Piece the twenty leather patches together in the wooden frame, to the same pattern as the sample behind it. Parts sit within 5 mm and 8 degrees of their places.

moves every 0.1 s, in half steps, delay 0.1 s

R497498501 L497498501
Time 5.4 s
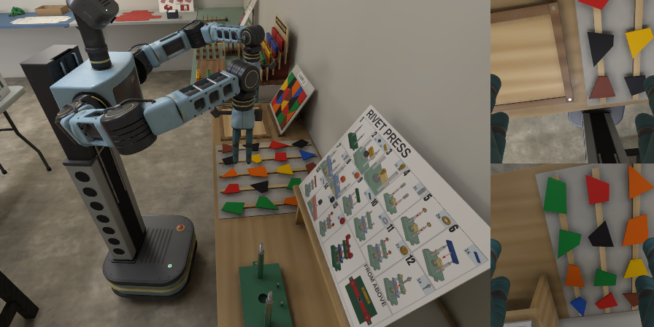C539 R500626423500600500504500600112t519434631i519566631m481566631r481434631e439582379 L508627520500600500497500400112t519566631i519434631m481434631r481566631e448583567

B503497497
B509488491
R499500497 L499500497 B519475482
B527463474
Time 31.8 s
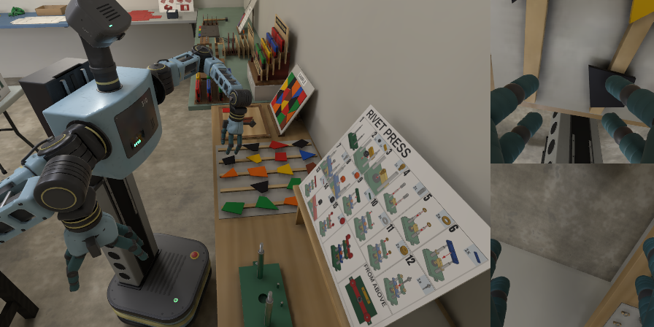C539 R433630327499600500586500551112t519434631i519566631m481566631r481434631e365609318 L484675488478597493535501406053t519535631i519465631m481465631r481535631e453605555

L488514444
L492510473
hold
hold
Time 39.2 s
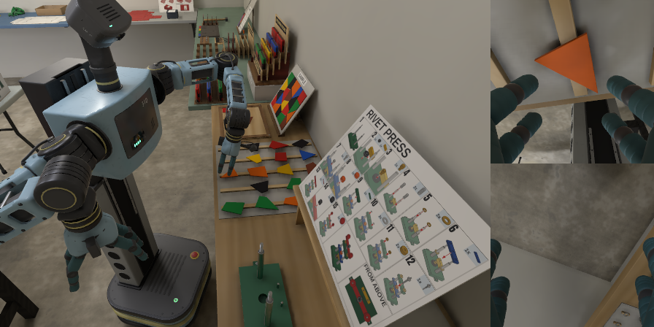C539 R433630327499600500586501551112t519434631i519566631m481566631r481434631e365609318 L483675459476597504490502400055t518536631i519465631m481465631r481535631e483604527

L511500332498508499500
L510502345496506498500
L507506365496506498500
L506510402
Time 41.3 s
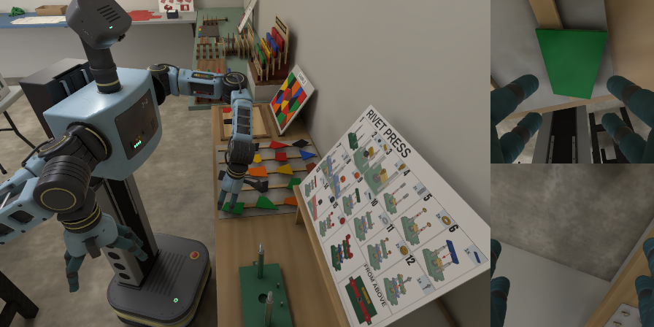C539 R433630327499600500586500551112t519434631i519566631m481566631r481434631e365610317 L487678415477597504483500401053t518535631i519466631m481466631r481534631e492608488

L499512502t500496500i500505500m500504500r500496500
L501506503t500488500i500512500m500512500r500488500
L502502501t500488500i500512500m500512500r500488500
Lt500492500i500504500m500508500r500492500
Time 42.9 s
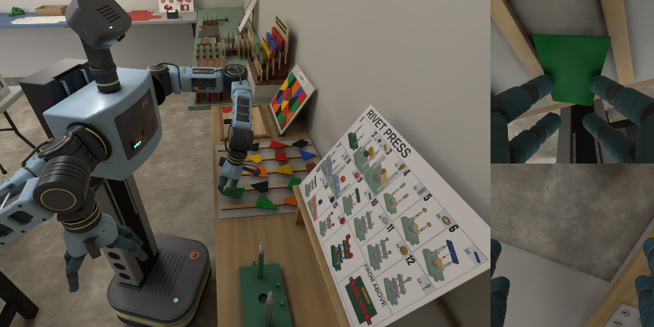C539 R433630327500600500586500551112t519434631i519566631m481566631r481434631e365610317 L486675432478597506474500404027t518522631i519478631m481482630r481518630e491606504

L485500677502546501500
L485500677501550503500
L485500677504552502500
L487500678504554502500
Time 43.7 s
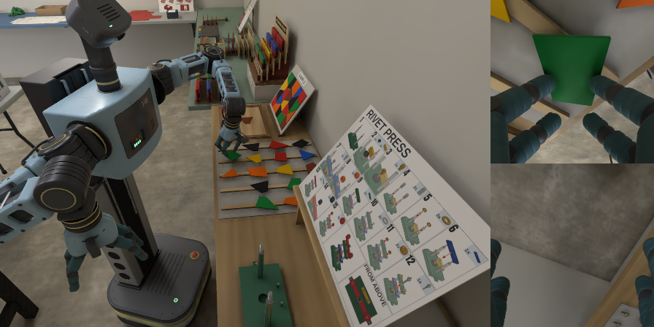C539 R433630327499600500586500551112t519434631i519566631m481566631r481434631e365609318 L483675489484597516428500431027t518522631i519478631m481482630r481518630e463604549

L488500676504552502500
L488500676504548500500e330516538
L488500674504544500500e340516521
L488502670503540499500
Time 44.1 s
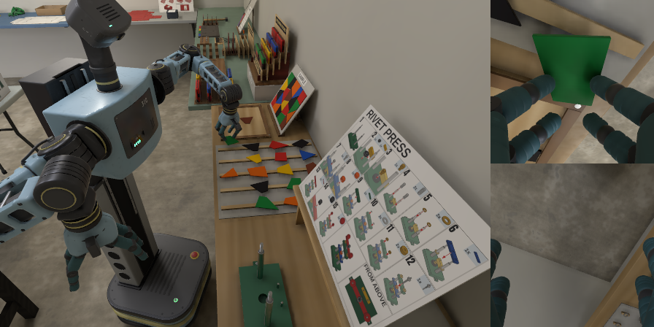C539 R433630328499600500586500551112t519434631i519566631m481566631r481434631e365609318 L481675518489597520411500455027t518522631i519478631m481482630r481518630e435605561

L488508656502534501500
L487514639504528502500
L491520599504518500500e446500494
L494524563504510500500
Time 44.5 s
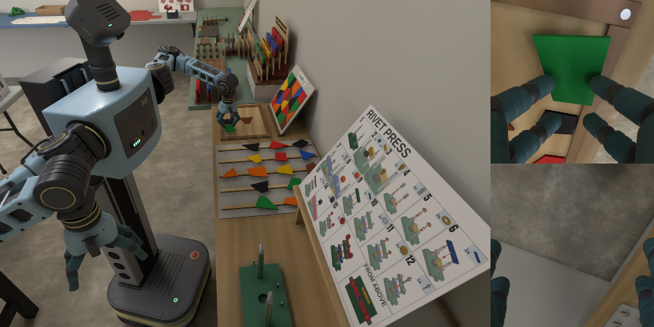C539 R433630328500600500586500551112t519434631i519566631m481566631r481434631e365609318 L479676543494597521404500473027t518522631i519478631m481482630r481518630e414607561

L498518530
hold
L498504504500502500500
hold
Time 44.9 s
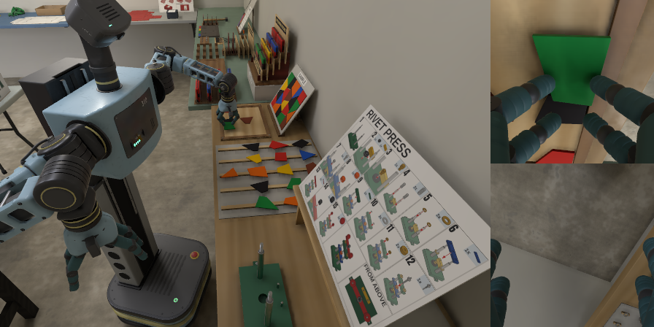C539 R433630328500600500586500551112t519434631i519566631m481566631r481434631e365609318 L479679551495597523403500478027t518522631i519478631m481482630r481518630e411607561

hold
hold
L500502500
L501504498
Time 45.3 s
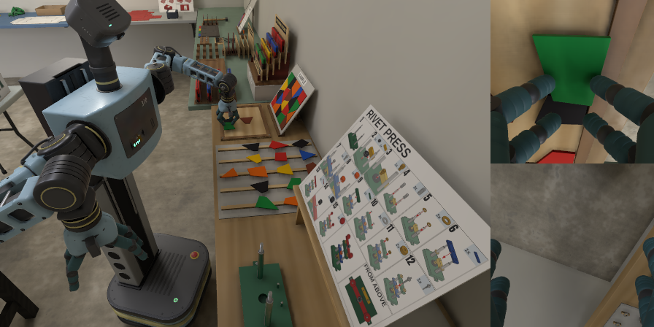C539 R433630328500600500586500551112t519434631i519566631m481566631r481434631e365609318 L479679551495597523402500478027t518522631i519478631m481482630r481518630e411607561

L501506498
L501506498
L500504500
L497502501
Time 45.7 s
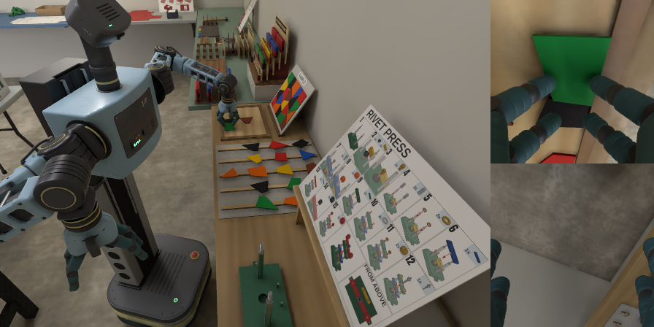C539 R433630328500600500586500551112t519434631i519566631m481566631r481434631e365609318 L479680551495597523402500478027t518522631i519478631m481482630r481518630e411607561

Lt500500499i500502499m500497500r500503500
L497498501t500505500i500496500m500491501r500509501
Lt500508500i500491500m500488501r500512501
Lm500490501r500510501
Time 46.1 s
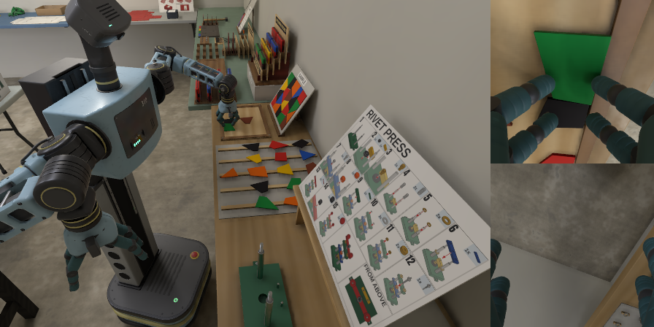C539 R433630328500600500586500551112t519434631i519566631m481566631r481434631e365609318 L479680551495597523402500478031t518525631i519477631m481478630r481522631e411607561

hold
Lt500502500
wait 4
L501500498
hold
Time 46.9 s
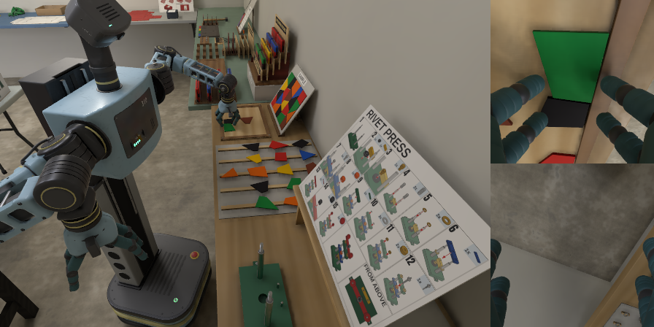C539 R433630328500600500586500551112t519434631i519566631m481566631r481434631e365609318 L479680551495597523402500478044t518530631i519470631m481470631r481530631e411607561

hold
hold
L499488497
L501478492
L512470468498490499500
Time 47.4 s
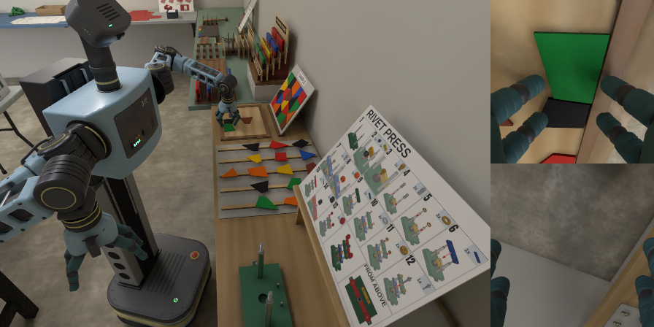C539 R433630328500600500586500551112t519434631i519566631m481566631r481434631e365609318 L479680551495597523402500478044t518530631i519470631m481470631r481530631e412607561

L526472437495476498500
L541480398489454495500e578510506
L548490368484434493500
L548498348481418489500
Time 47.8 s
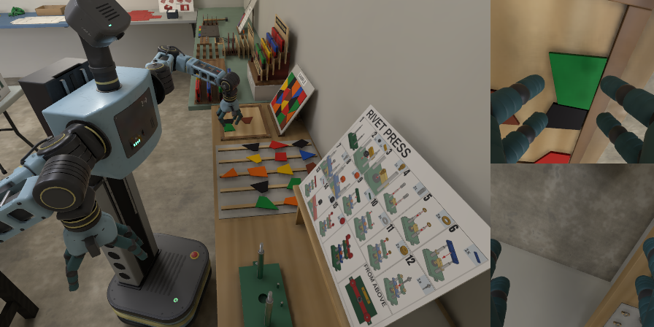C539 R433630328500600500586500551112t519434631i519566631m481566631r481434631e365609318 L482675543494598520405501468044t518530631i519470631m481470631r481530631e417607562

L544502342480408487500
L537502342479402482500
L531502345480398480500
L525500349484396477500
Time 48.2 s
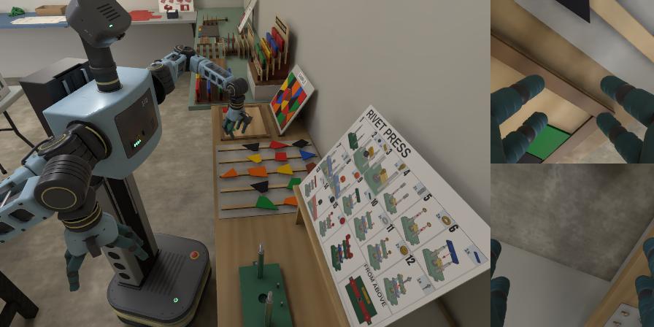C539 R433630328499600500586501551112t519434631i519566631m481566631r481434631e365609318 L489675521493599509427501432044t518530631i519470631m481470631r481530631e435606561

L519500353487396475500
L512498354491398472500
L503498355495398472500e624484437
L492496354497404472500e637480408
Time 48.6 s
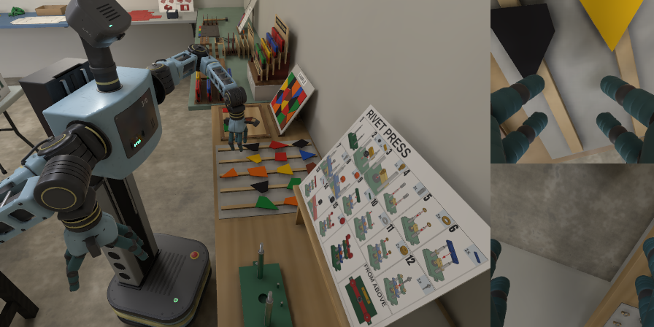C539 R433630328499600500586501551112t519434631i519566631m481566631r481434631e365609318 L495675493506600501483502401044t518530631i519470631m481470631r481530631e451604556

L482498358500410476500
L473500372501426478500
L472502391502442486500
L475508423500462491500
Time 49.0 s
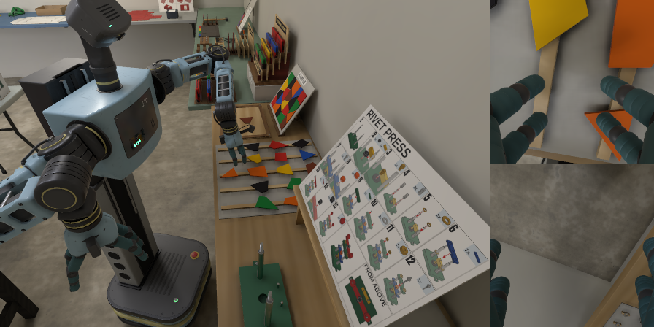C539 R433630327499600500586501551112t519434631i519566631m481566631r481434631e365609318 L493675470518598508534501406044t518530631i519470631m481470631r481530631e474601539

L482512453500478496500t500499500
hold
L494506493
hold
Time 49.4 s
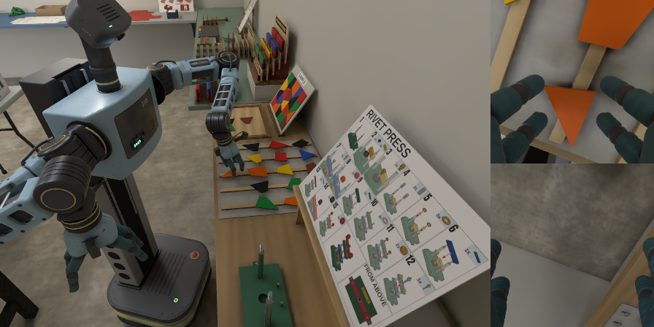C539 R433630327499600500586500551112t519434631i519566631m481566631r481434631e365609318 L490677460521597512550500413044t518530631i519470631m481470631r481530631e483603527

hold
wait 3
L498500504
L500500504
hold
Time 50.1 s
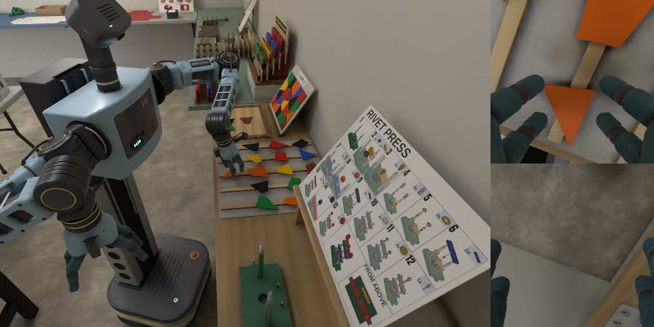C539 R433630327499600500586500551112t519434631i519566631m481566631r481434631e365609318 L490677460521597512550500413044t518530631i519470631m481470631r481530631e483603527

hold
hold
L497508503
L495518502
L495526502
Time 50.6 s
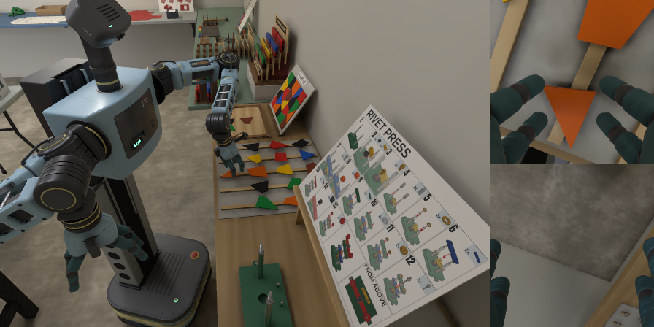C539 R433630327499600500586500551112t519434631i519566631m481566631r481434631e365609318 L490677460521597512550500413044t518530631i519470631m481470631r481530631e483603527

L495526502
L499518502
Lt500494500i500506500m500505500r500495500
L501504503t500490500i500510500
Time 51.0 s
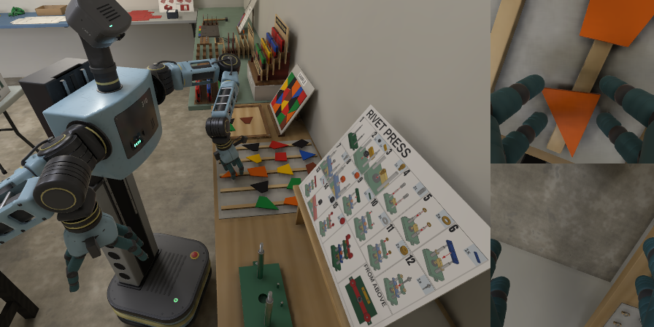C539 R433630327499600500586500551112t519434631i519566631m481566631r481434631e365609318 L490681460521597512550500413044t518530631i519470631m481470631r481530631e483605526

L500500504t500495500i500505500m500505500r500495500
Lt500496500i500505500m500505500r500494500
L498494504i500503500m500505500r500494500
L499486502t500499500i500501500m500502500r500498500
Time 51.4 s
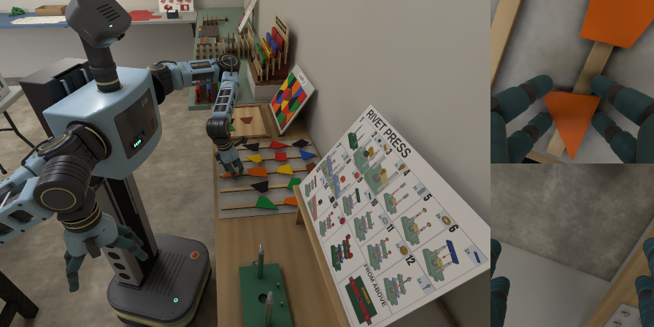C539 R433630327499600500586500551112t519434631i519566631m481566631r481434631e365609318 L490682460520597512550500413029t518522631i519477631m481475631r481525631e483605527

L499476508500496500500t500499500i500502500m500503499r500497499
Re500498500 L501466533500482500500e483480529
L504462565500462500500e466480557
L506468601500432500500e445486580
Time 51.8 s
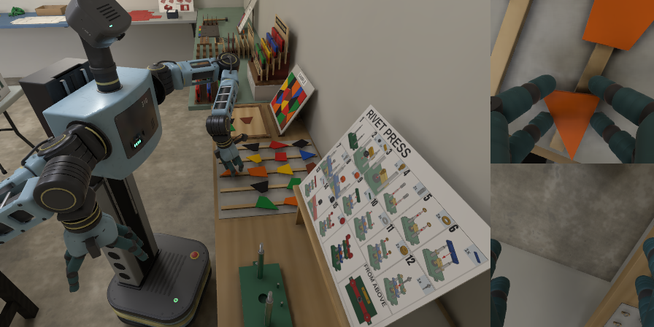C539 R433630327499600500586500551112t519434631i519566631m481566631r481434631e365609318 L490679462520597513552500415025t518520631i519479631m481475631r481524632e482604528

L506480625500408500500i500500499e429498591
L503490631500392500500r500497499e422504588
L501496627500386500500e420506576
L498498617502384501500e423506564
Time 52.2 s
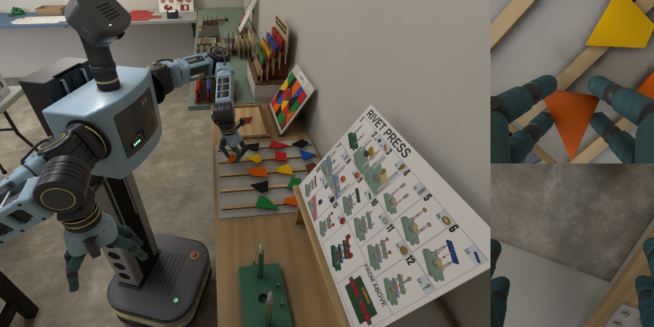C539 R433630327500600500586500551112t519434631i519566631m481566631r481434631e365609318 L491675479513597519584500445024t518520631i519480630m481475631r481524631e472603542

L498500613502384501500e426504555
L499500607502384501500
L498500604503384499500
L497500601502384501500
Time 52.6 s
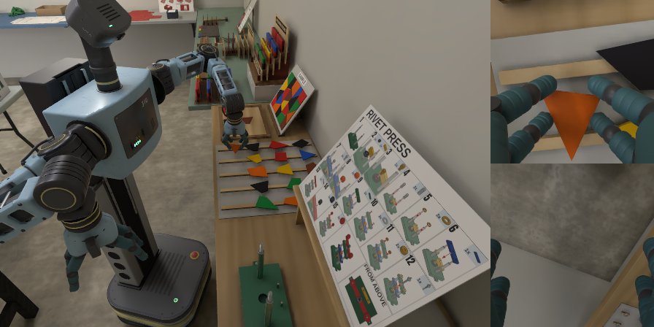C539 R433630327500600500586500551112t519434631i519566631m481566631r481434631e365609318 L491674498498597523600500508024t518520631i519480630m481475631r481524631e458603552

L498500602502386501500
L501500607502386501500
L503504611502388501500
L504510609502400501500
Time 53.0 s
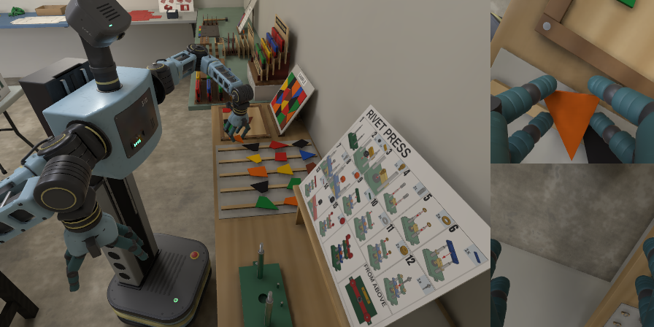C539 R433630328499600500586500551112t519434631i519566631m481566631r481434631e365609318 L490675515484597517574501567024t518520631i519480630m481475631r481524631e446604558

L506516599503418499500
L505522572501446498500
L503524543501470498500
L500518520
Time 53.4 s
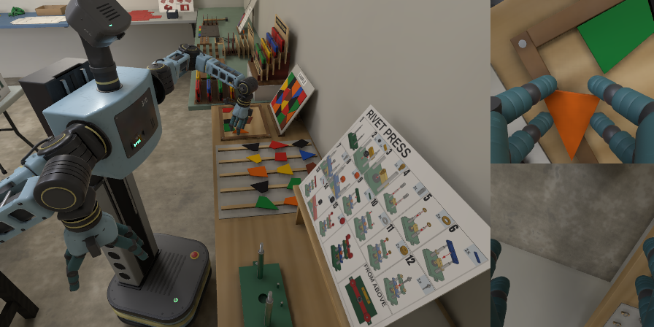C539 R433630328500600500586500551112t519434631i519566631m481566631r481434631e365609318 L491677531478597507532500595024t518520631i519480630m481475631r481524631e438605560

L499510506
hold
hold
hold
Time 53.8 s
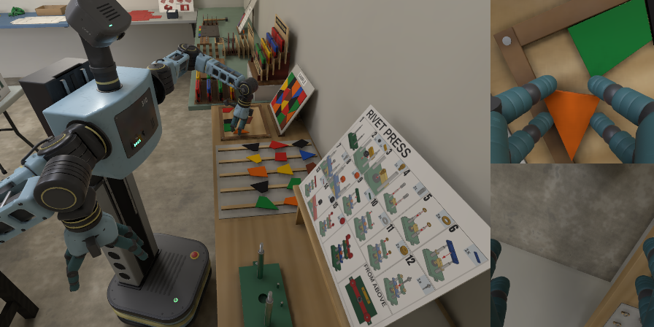C539 R433630328499600500586500551112t519434631i519566631m481566631r481434631e365609318 L492679533477597506527500596024t518520631i519480630m481475631r481524631e437605560

hold
hold
L499498497
hold
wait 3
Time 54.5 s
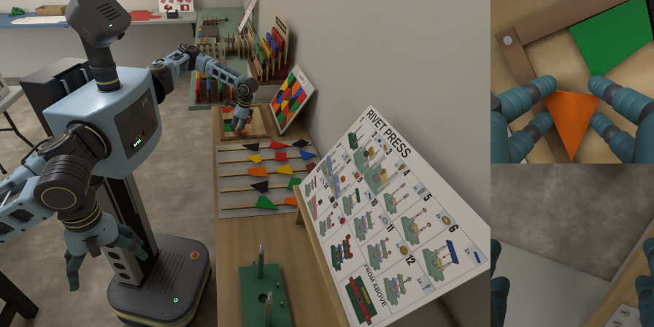C539 R433630328499600500586500551112t519434631i519566631m481566631r481434631e365609318 L492679533477597506528500596024t518520631i519480630m481475631r481524631e437605560

L498502499500498500500
L499504497
hold
L500504500
L500502500t500502500i500498501m500502500r500499500
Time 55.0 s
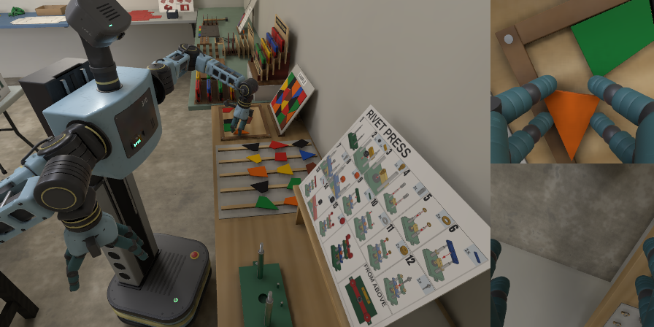C539 R433630328499600500586500551112t519434631i519566631m481566631r481434631e365609318 L492680533477597506527500596024t518520631i519480630m481475631r481524631e438605560

L500500500t500506500i500494501m500498500r500502500
L498498499t500508500i500492501m500496500r500505500
Lm500496500
Li500496500
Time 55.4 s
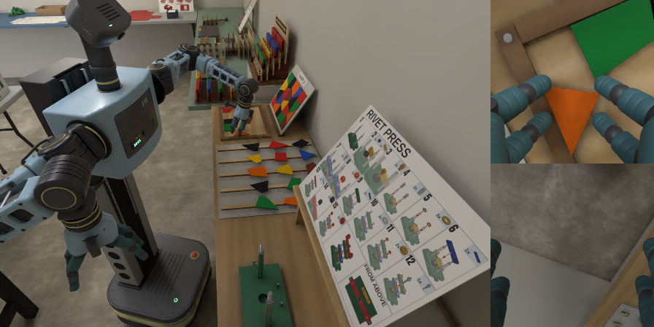C539 R433630328499600500586500551112t519434631i519566631m481566631r481434631e365609318 L492680533477597506527500596036t518527631i519474631m481473631r481527631e438605560

hold
Lt500501500
Li500499500
L498492499
L499480497
L507472479500498500500t500512500i500488500m500488500r500512500
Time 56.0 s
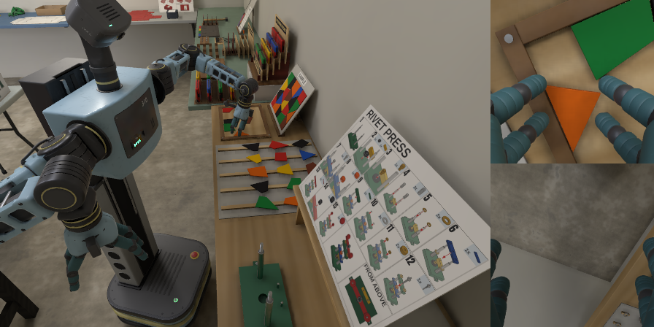C539 R433630328499600500586500551112t519434631i519566631m481566631r481434631e365609318 L492680533477597506527500596041t518529631i519471631m481471631r481529631e438605560

L518470449t500514500i500486500m500486500r500514500
L531474411500496500500
L544482377500496500500
Re498500499 L552490357500494500500e618488452
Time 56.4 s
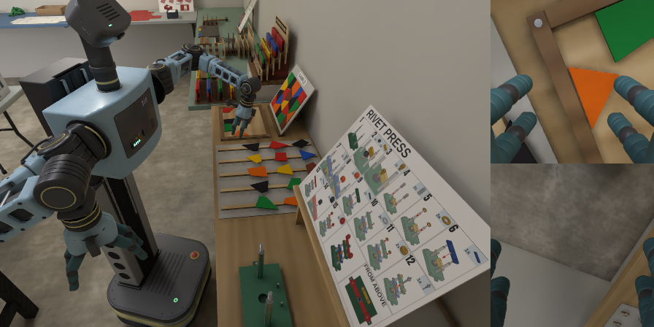C539 R433630328500600500586500551112t519434631i519566631m481566631r481434631e365609318 L495675524477597506525500597067t518542631i519459631m481459631r481541631e442605559

L555496347500492500500
L555498345500490500500
L555498345498490499500
L554500343498490499500
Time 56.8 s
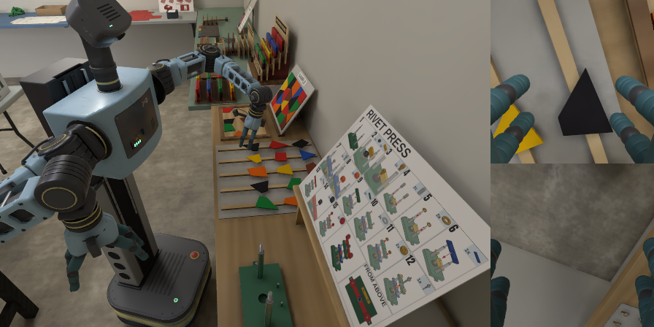C539 R433630328499600500586501551112t519434631i519566631m481566631r481434631e365609318 L504674499476597506521499598069t518543631i519458631m481458631r481543631e462603550

L554500343498492499500
L551500350498492499500
L547500365498494499500
L536502394e550502411
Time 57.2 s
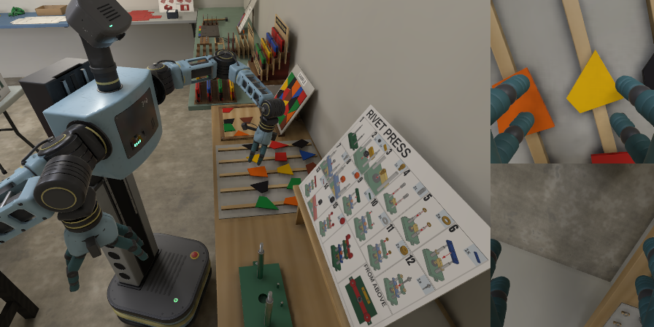C539 R433630327499600500586501551112t519434631i519566631m481566631r481434631e365609318 L514674474476597505517499599069t518543631i519458631m481458631r481543631e480603532

L525506428497496497500e534500434
L514506458
hold
L502502495498500499500
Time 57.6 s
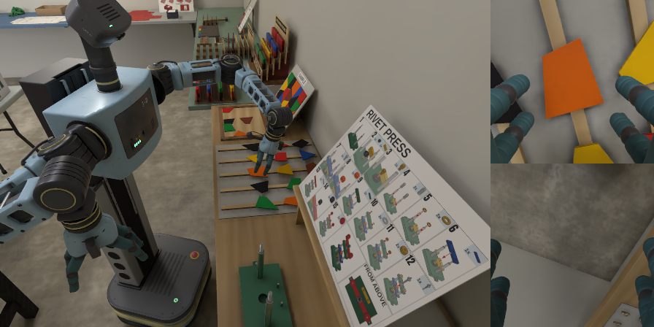C539 R433630327500600500586500551112t519434631i519566631m481566631r481434631e365609318 L518675462476597504515500599069t518543631i519458631m481458631r481543631e486603520

hold
hold
hold
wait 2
L498498504
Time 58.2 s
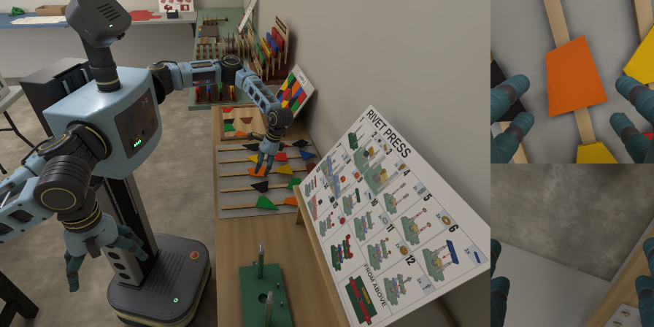C539 R433630327499600500586500551112t519434631i519566631m481566631r481434631e365609318 L518675461476597503515500599069t518543631i519458631m481458631r481543631e487603519

L498498505
hold
hold
hold
L499500502
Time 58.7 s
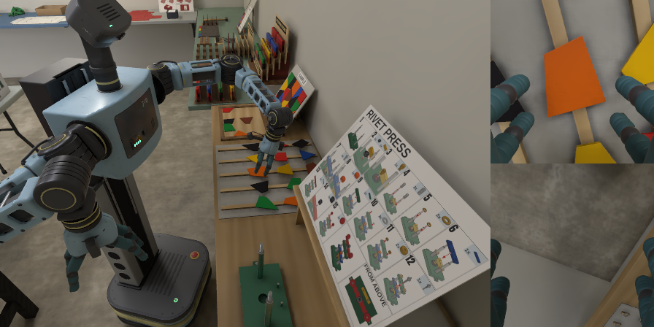C539 R433630327499600500586500551112t519434631i519566631m481566631r481434631e365609318 L518675462476597503515500599069t518543631i519458631m481458631r481543631e487603519

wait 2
B508497500
B520493499
R503500499 B534489499
B544486498
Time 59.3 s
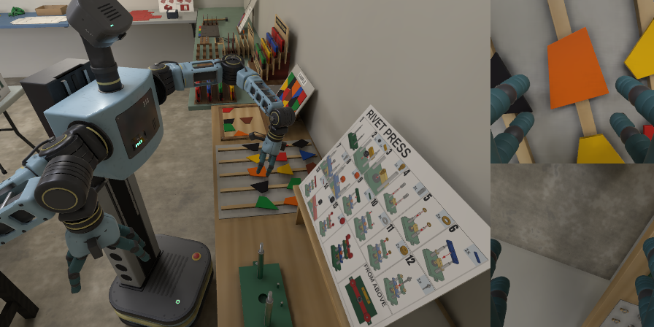C539 R434630326500600500586500551112t519434631i519566631m481566631r481434631e368609316 L520675461477597503515500599069t518543631i519458631m481458631r481543631e490603517

B548484498
B546484498
B538487499
B526491499
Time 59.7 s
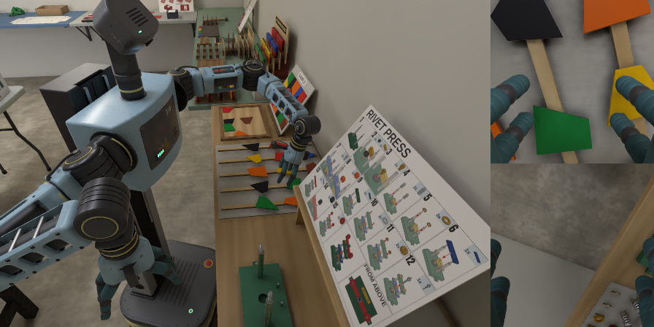C539 R455631314499600500586501551112t519434631i519566631m481566631r481434631e384609306 L541676448476597504515500599069t518543631i519458631m481458631r481543631e507603507

B512496499
hold
hold
hold
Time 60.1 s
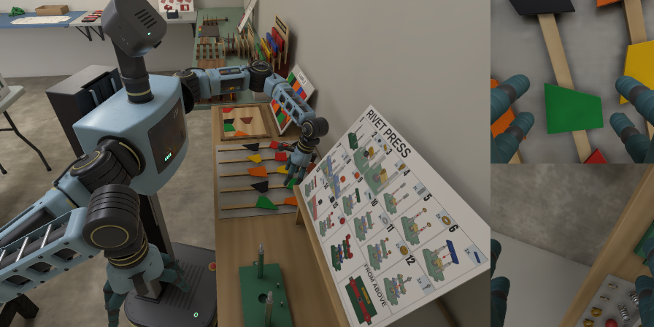C539 R457630312500600500586500550112t519434631i519566631m481566631r481434631e390609303 L544675445477597504515500599069t518543631i519458631m481458631r481543631e513603504

hold
hold
hold
hold
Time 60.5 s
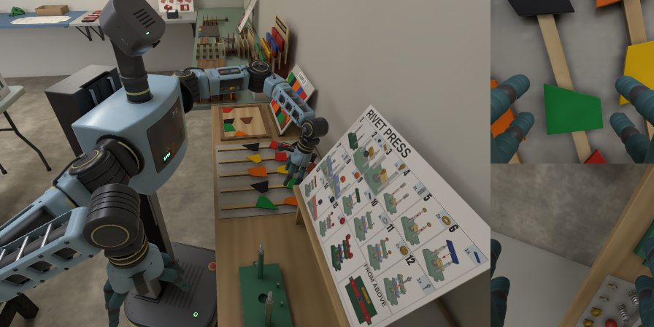C539 R458630311499600500586501550112t519434631i519566631m481566631r481434631e390609302 L544676445476597504516500599069t518543631i519458631m481458631r481543631e513603503

hold
L498508504t500497500i500504500m500503500r500497500
L500518504500498500500t500496500i500506500m500505500r500494500
L500524504t500498500i500503500m500502500r500497500
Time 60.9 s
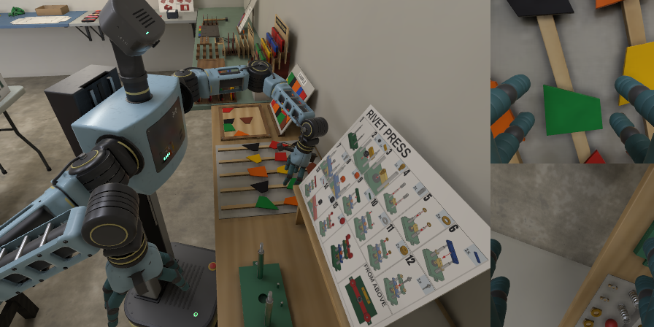C539 R458630312500600500586500550112t519434631i519566631m481566631r481434631e390609302 L544676445476597504515500599066t518541631i519459631m481459631r481541631e513603503

L500524504t500496500i500506500m500506500r500494500
L497516503t500489500i500510500m500510500r500491500
Lt500488500i500512500m500512500r500488500
L495502502t500489500i500510500m500511500r500489500
